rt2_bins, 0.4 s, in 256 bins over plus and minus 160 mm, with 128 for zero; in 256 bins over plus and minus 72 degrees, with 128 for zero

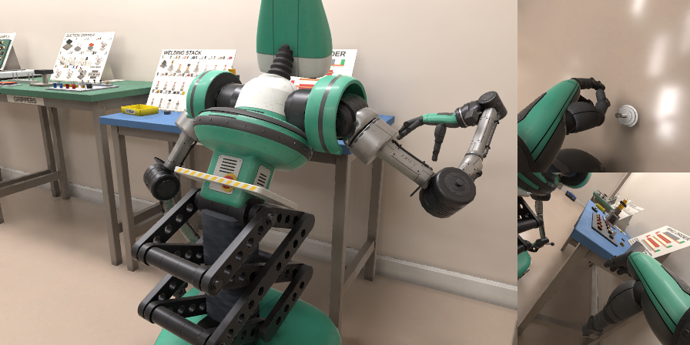R 463 -311 748, 0 43 -90, 0 90 43, 96, tips 15 -12 123, 21 106 124, 4 106 125, -13 107 122, -28 104 102. L 129 384 126, 16 -14 -98, 78 -59 21, 0, tips 33 -78 95, 29 -110 122, 5 -40 64, -9 -38 58, -22 -38 54. Base. Camera -783 -673 1049, 76 58 -30, 61 -79 -1

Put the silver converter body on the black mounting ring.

0 128 128 128 128 128 128 0 128 128 128 128 128 128 128 128 128 128 128 128 128 128 128 129 132 126 132 131 131 255 128 128 128 128 128 128 128 128 128 128 128 128 128 128 128 128 128 128
